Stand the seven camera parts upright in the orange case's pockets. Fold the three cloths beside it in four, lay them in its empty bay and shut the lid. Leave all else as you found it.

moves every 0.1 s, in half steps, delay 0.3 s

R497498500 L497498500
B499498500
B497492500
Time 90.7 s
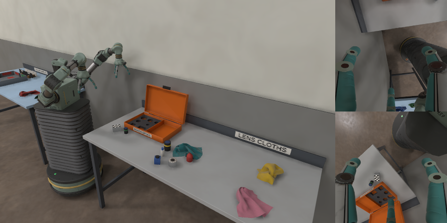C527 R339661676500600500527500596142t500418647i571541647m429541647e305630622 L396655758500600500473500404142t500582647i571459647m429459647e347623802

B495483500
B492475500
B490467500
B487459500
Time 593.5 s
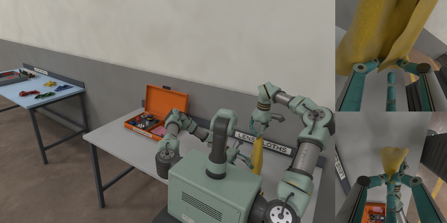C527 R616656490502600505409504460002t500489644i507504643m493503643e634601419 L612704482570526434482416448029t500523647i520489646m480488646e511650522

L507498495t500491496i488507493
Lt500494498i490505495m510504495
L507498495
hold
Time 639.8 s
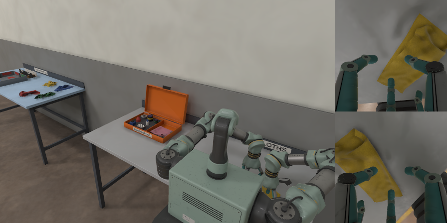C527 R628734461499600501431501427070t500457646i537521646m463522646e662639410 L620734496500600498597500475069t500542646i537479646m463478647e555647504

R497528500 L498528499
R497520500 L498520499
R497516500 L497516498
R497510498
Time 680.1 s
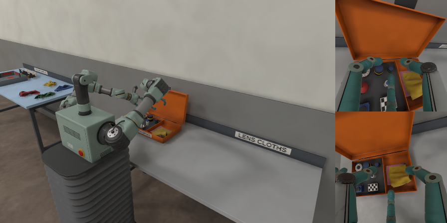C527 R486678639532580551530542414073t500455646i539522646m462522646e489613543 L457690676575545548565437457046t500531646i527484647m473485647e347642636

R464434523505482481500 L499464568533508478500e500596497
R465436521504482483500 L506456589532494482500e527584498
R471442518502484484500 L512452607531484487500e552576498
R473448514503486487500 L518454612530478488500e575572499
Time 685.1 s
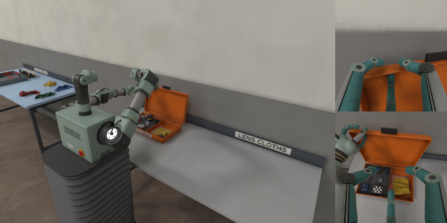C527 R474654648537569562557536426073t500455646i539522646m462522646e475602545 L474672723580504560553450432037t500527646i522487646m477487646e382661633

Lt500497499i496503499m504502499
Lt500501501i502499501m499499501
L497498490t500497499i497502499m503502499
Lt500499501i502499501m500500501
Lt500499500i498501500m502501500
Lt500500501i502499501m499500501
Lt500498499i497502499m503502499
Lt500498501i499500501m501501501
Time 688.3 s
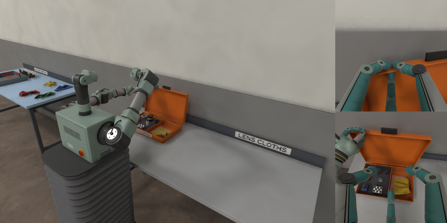C527 R474654648537569562557536426073t500455646i539522646m462522646e475602545 L474672723580504560553450432006t500513645i509497644m491495644e382662633

L493496487501500498500
L489496481
L484494475502500497500
L479492468
L474492462505502497500
L470492458505502497500
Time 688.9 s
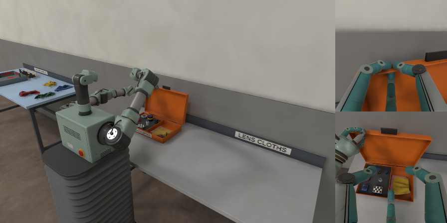C527 R474654648536569562557536426073t500455646i539522646m462522646e475602545 L473672722580503560553449432006t500513645i509497644m491494644e378663634

L468492454505502494500
L465494451505502494500e447576493
L463494447506502492500e450586486
L460496445506502492500t500495497i493501497e454588481
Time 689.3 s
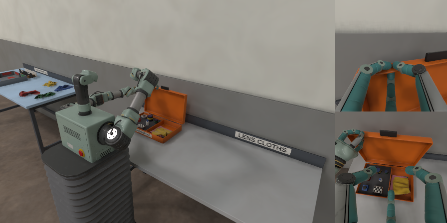C527 R474654648537569562557536426073t500455646i539522646m462522646e475602545 L470671718580500559551450431006t500513645i509497644m491494644e371668635

L457498442507502491500e456590475
L454502443507502491500t500495498m507505496e458586472
L454504443507502491500t500496499e461582469
L455506444507502491500e465578467
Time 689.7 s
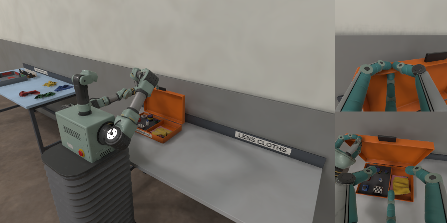C527 R474654648536569562557536426073t500455646i539522647m462522646e475602545 L464671710581495558548449429004t500511644i508498643m491494644e360684633

L457508445506502492500m508506496e469574465
L458510446506502492500m509506495e472570462
L460512448506502492500i493500498e474566462
L463514450506502492500t500498499i495498499m508505495e477560461
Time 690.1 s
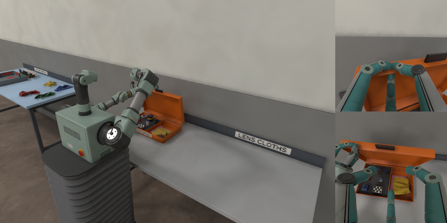C527 R474654648536569562557536426073t500455646i539522647m462522646e475602545 L457672701581489557545450426004t500510644i508498643m490494645e354697628

L465514454506502492500t500499500i496497500m507504496e480556461
L470514458505502494500e483548463
L472514462505502494500i497496500e486542466
L477512468t500498499i497499499m506504497e486532473
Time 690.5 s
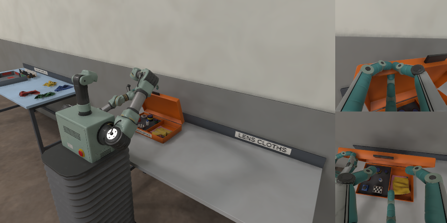C527 R474654648536569562557536426073t500455646i539522647m462522646e475602545 L451674694581484556542450424004t500510644i508499643m490494645e350708621

L481510472504500495500t500501500i499497500m503503498
L486506479i499497501
L490504484502500497500
Lt500499499i498498500m505503497
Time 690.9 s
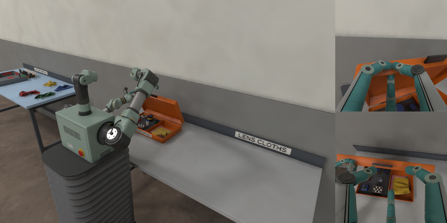C527 R474654648536569562557536426073t500455646i539522646m462522646e475602545 L447677690581481555541451423005t500510645i508499643m489493646e348713617

Lt500498499i497498499m507504497
Lt500497499i496499498m508505496
L499496494t500496499i495500498m509505495
Lt500496498i494500497m510506494
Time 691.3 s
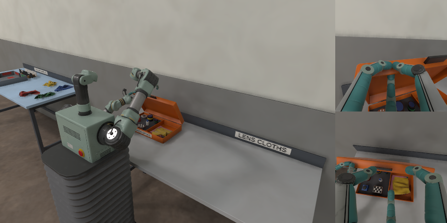C527 R474654648536569562557536426073t500455646i539522647m462522646e475602545 L446678688581479555540451423006t500511645i508499644m489493646e346716615

Lt500498499i495499498m508505495
Lt500502501i499497501m504502498
R500500503 Lt500501500i498498500m505503497
R500506510 Lt500501501i499497501m504503498
R499516527500502500500 Li498498500
R499522540 Lt500499500i497498500m506504497
R498528550500504500500 L500496497t500498499i496499499m507505496
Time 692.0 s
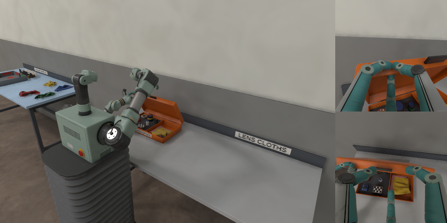C527 R474654649537569562557536426073t500455646i539522647m462522646e474603546 L446678687581479555540451422006t500511645i508499644m489493646e346716614

R498530554 Lt500497498i495500498m508505495
R500530551502504501500 Lt500496498i494500497m509506495
R501528547 Lt500496498i493500497m510506494
R504526537 Lt500498499i496499498m508504496
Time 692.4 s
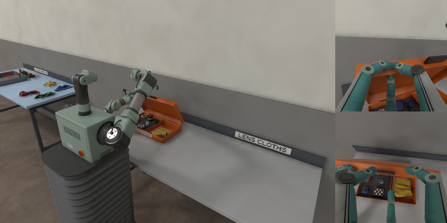C527 R473658655537570561556535425073t500455646i539522647m462522646e470609552 L446678687581479555540451422005t500510645i508499644m489493646e346716614

R509522527 Lt500501500i498497500m505503497
R512520520 Li499497500m504502498
R515520517
R513518513 Lm505503498
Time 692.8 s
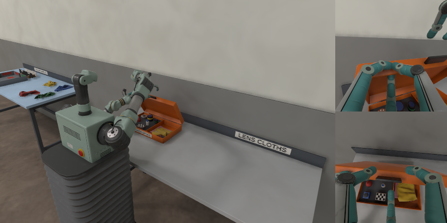C527 R474663663538570561555536425073t500455646i539522647m462522646e466617558 L446678688581479555540451422004t500509644i508499644m489493646e346716614

R511516512 Lt500499500i497498500m506504497
R506510505 Lt500498499i496499499m507505496
Lt500497499i495499499m508505496
Lt500497498i494500497m509506495
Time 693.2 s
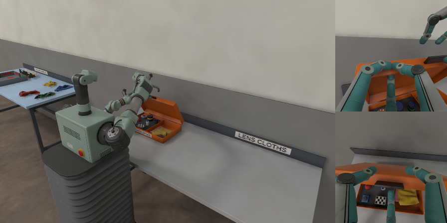C527 R476667667538570561555536425073t500455646i539522646m462522646e465622561 L446678687581479555540451422006t500511645i508499644m489493646e346716614

Lt500496498i493500497m510506494
Lt500499500i496498499m507504497
Lt500502501i499497501m504502498
hold
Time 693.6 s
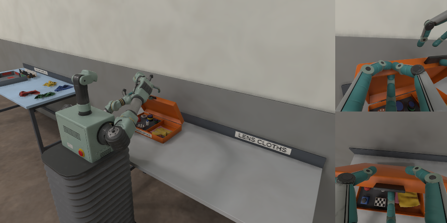C527 R476668668538570561555536425073t500455646i539522646m462522646e465623561 L446678687581479555540451422005t500511645i508499644m489493646e346716614

Lt500501500
Lt500499499i498498499m505503497
Lt500498499i496498498m506504496
Lt500497499i495499498m507505496
Lt500497499i494500498m508505495
Lt500497499m509505495
Lt500498499i495499498m508505496
Lt500502500i500496500m503502498
L499494494t500506502i505494502m498499500
Lt500507502i506493503m497498501
Lt500505502i506493503m497499501
Lm498499500
Lt500503501i504497501m497499500
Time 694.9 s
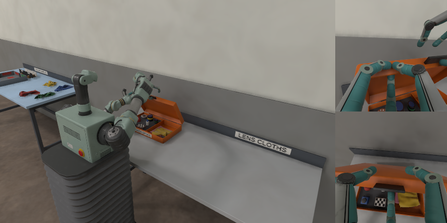C527 R476668668538570561555536425073t500455646i539522647m462522646e465623561 L446678687581479555540451422012t500514646i511495645m487492646e346716614

L501496496t500503500
Li502499500
Lt500501500i500500499m500499500
L501494496t500503500i502499500m498498500
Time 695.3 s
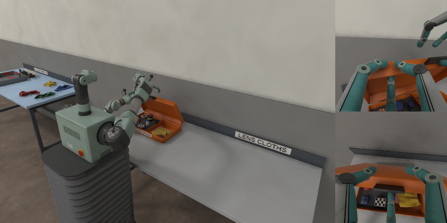C527 R476668668538570561555536425074t500455646i539522647m461522646e465623561 L445678687581479555540451422022t500519647i517490647m484491647e346716614

hold
Rm500500501 L499494494
Lm499500500
Lt500503500i503498500m497499500
L499494494
hold
Li501500500
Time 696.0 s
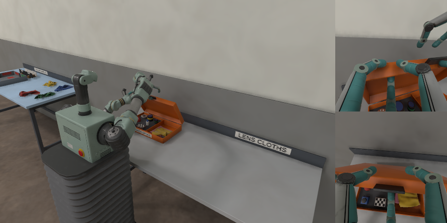C527 R476668668538570561555536425074t500455646i539522647m461523647e465623561 L445677687581479555540451422027t500522647i518489647m482489647e346716614

Rm501500499 Lt500503500i503499500m497498500
hold
L501494496t500502500
hold
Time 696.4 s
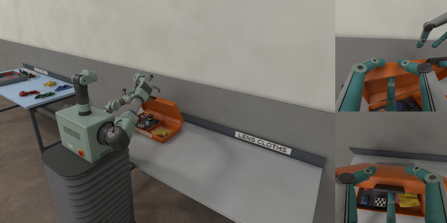C527 R476668668538570561555536425074t500455646i539522647m461523647e465623561 L445677687581479555540451422033t500525647i521488647m479488647e346716614

L496498492
L493502487
L486510479
Rm501499500 L481516469
L475520467e480524474
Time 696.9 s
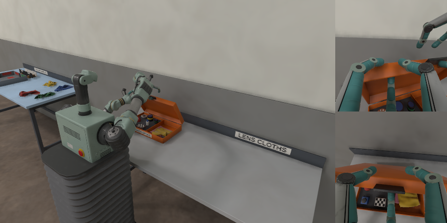C527 R476668668538570561555536425074t500455646i539522647m461523646e465623561 L445677687581479555540451422038t500527647i523487647m477486647e346716614

L472518465e476524473
L458514469498504503500e457510483
L440506475494506508500e427486498
R498498493 L415500481487510513500
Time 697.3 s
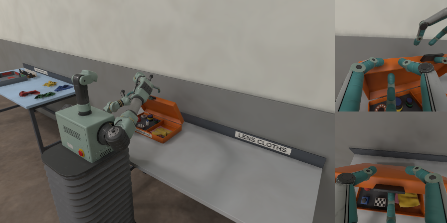C527 R476668668538570561555536425074t500455646i539522647m461523646e465623561 L442680683581479555540451423038t500527647i523487647m476486647e343720610

R495500491m501500501 L392494485483514517500
R493504487 L382492485481516518500
R492506484 L383492486482516519500
R492508481 L394492485482516519500
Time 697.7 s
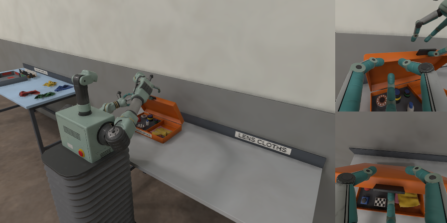C527 R476668668538570561555536425074t500455646i539522647m461522646e465623561 L432682680583485553539449423038t500527647i523487647m476486647e328716610

R491510480 L409492489485514516500e375326513
R489512478m500500499 L422494492487510513500e408362500
R487512477 L433494495488506511500e439414490
R486514476 L444492493490506510500e463464483
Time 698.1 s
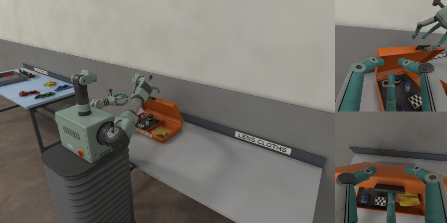C527 R475669666538570561555536425074t500455646i539522647m461523647e467621560 L415682678589498546538446425038t500527647i523487647m477486647e303693612

R483518473 L456492491492506507500
R484518475 L468492492493506505500
R488512480 L481494492
R494506488
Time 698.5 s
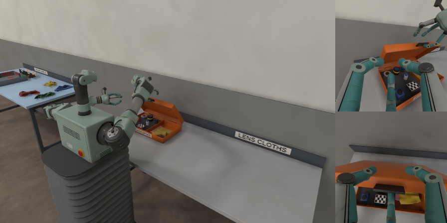C527 R473671663538569561555536425074t500455646i539522647m461523646e468619558 L404682677590507542538444427038t500527647i523487647m477486647e294681610

hold
hold
hold
R498498493m502499500
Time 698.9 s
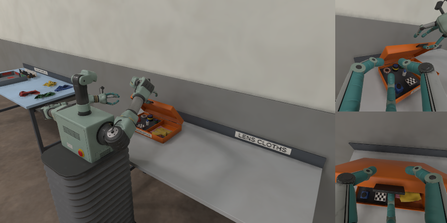C527 R471674661538569561555536425074t500455646i539522646m460523646e469618558 L401681677591509540538443427038t500527647i523487647m477486647e292681609

R497502490
R493506487m502499501
R491512483
R486518476501500498500
R481524472
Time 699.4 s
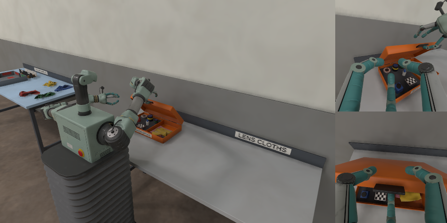C527 R471674660538570561555536425074t500455646i539522647m461523646e469618558 L401681677591509540538443427038t500527647i523487647m477486647e292681609

R479532468
R476538466
R476544463e510514503
R473550463m501499499e511522506
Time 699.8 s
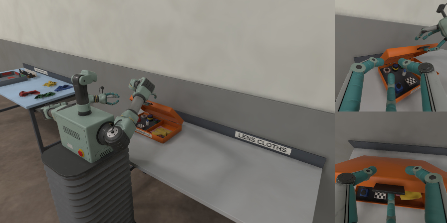C527 R468678657538569561555536425074t500455646i539522647m461522647e469617557 L401681677591509540538443427038t500527647i523487647m477486647e292681609

R473554463e509524507
R473558463501500498500
R473562463
R475566464
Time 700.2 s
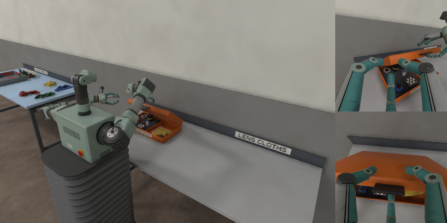C527 R465684653538569561555536425074t500455646i539522647m461522647e471617557 L401681677591509540538443427038t500527647i523487647m477486647e292681609

R476570466503500500500
R479570468
R481572472
R484572475
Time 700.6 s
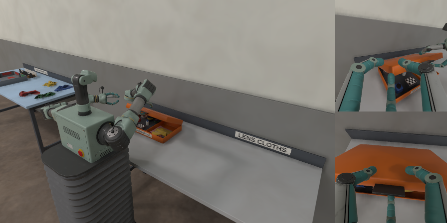C527 R460695647539568562556536425074t500455646i539522647m461522646e471621558 L401681677591509540538443427038t500527647i523487647m477486647e292681609

R486570479501502498500
R488570480
R490566484m503500500e498558519
R493564487e506564515
